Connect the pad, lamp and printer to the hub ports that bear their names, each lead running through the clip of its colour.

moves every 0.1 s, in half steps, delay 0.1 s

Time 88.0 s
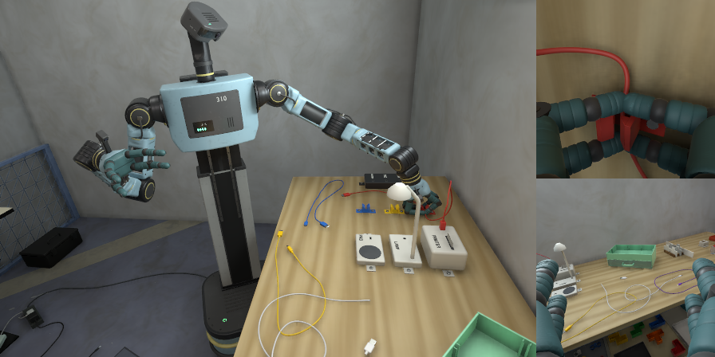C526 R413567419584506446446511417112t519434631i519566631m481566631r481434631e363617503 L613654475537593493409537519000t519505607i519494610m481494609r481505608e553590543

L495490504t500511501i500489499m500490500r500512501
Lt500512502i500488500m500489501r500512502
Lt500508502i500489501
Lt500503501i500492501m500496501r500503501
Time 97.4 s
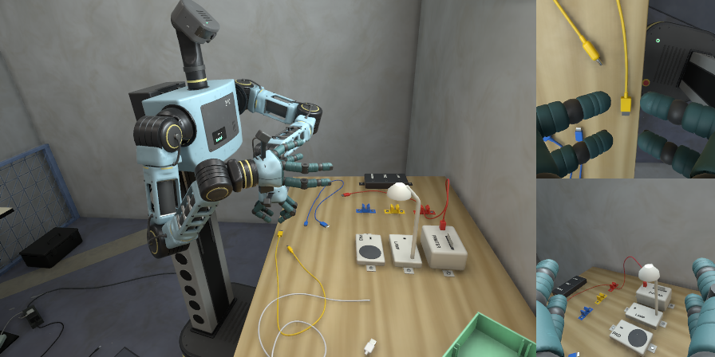C526 R513567410593506535535511407112t519434631i519566631m481566631r481434631e416617421 L487632451500600500402500521020t519518609i519482609m481482609r481518609e522573519

L499512504
L499526504
L499554506
L499574508500502498500
L499586508
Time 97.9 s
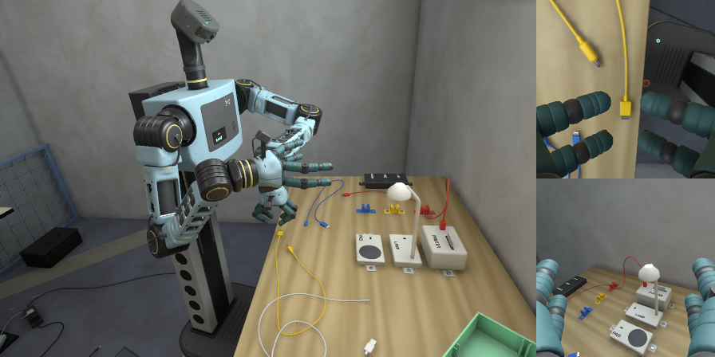C526 R513567410593506535535511407112t519434631i519566631m481566631r481434631e416617421 L487636451500600500402500521020t519518609i519482609m481482609r481518609e522575520

L499584508
L499570506
L499554504
L499536504
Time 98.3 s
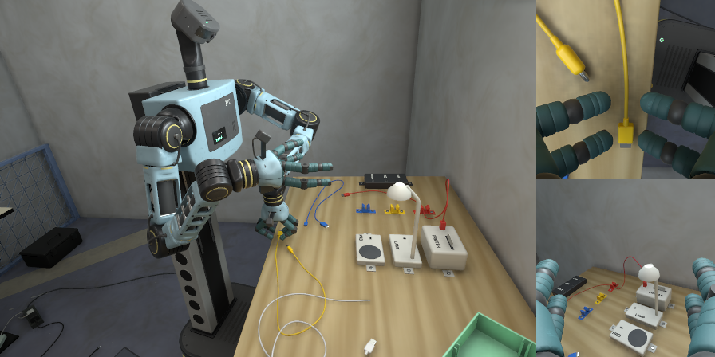C526 R513567410593506535535511407112t519434631i519566631m481566631r481434631e416617421 L487650452500600500402500522020t519518609i519482609m481482609r481518609e519581520

L498522502
L498510502
hold
hold
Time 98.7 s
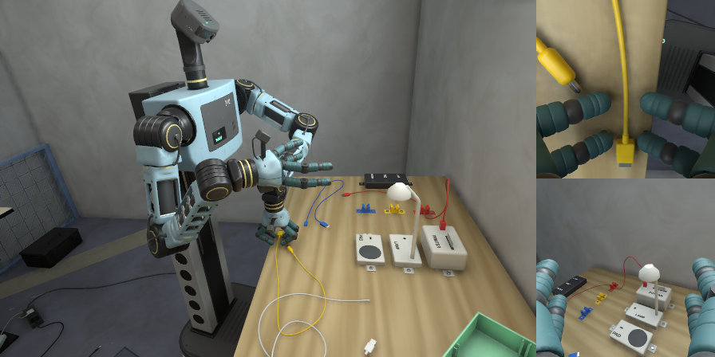C526 R513567410593506535535511407112t519434631i519566631m481566631r481434631e416617421 L487654452500600500402500522020t519518609i519482609m481482609r481518609e518583520

L500502500504500499500t500496501i500505501m500505501r500496501
L498498500506500499500e498492486
Lt500496500i500505500r500496500
Lt500495500i500505500m500505500r500495500
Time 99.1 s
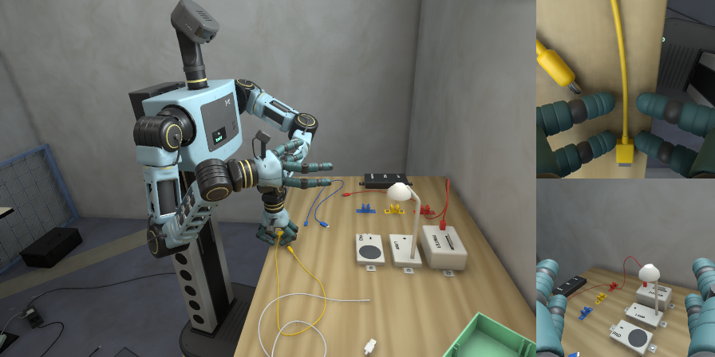C526 R513567410593506535535511407112t519434631i519566631m481566631r481434631e416617421 L487654452501600502402500522013t519514609i519486609m481486609r481515609e518583520

Lt500495500i500505500m500505500r500495500
Li500505500m500505499r500495500
Lt500495500i500505500m500505500r500495500
Lt500495500i500505500m500505500r500495500
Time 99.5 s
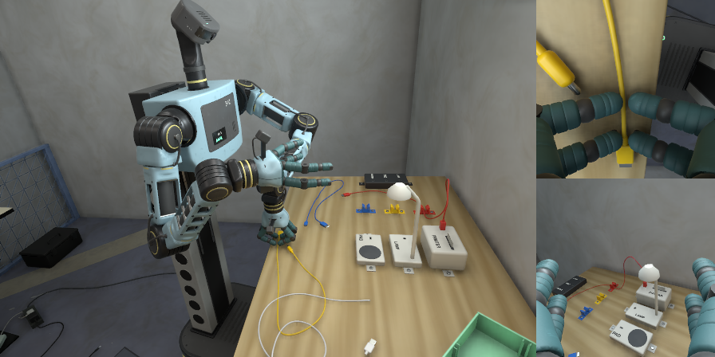C526 R513567410593506535535511407112t519434631i519566631m481566631r481434631e416618420 L487654452501600502402500522002t519509609i519491609m481491609r481510609e518582519

Lt500495500i500505500m500505500r500495500
Lt500495500i500505500m500499500r500500499
L500500502t500495500i500505500m500499499r500501499
Lt500494499i500506499
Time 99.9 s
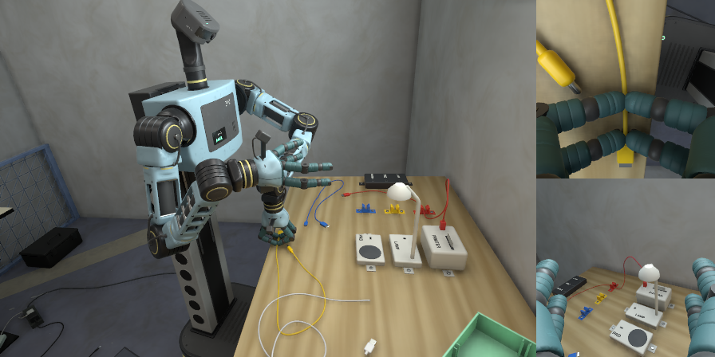C526 R513567410593506535535511407112t519434631i519566631m481566631r481434631e416618420 L487654452501600502402500522000t519506610i519493610m481492610r481508610e518582519

Lt500497497i500505496m500505497r500496497
Lt500496495i500507494m500507496r500493496
Lt500495495m500507496
Lt500496497m500504498r500495498
